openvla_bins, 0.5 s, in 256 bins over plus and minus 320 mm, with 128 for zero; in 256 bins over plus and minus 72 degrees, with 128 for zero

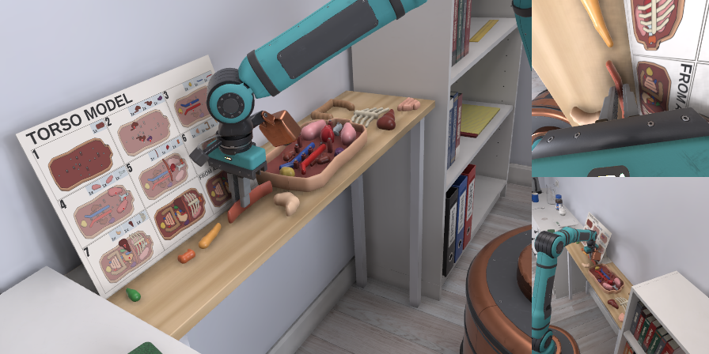R -51 44 1028, 6 85 52, -81 -26 52, 11. Camera 1292, -13 -87 -47

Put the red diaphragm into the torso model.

128 121 125 127 129 130 51
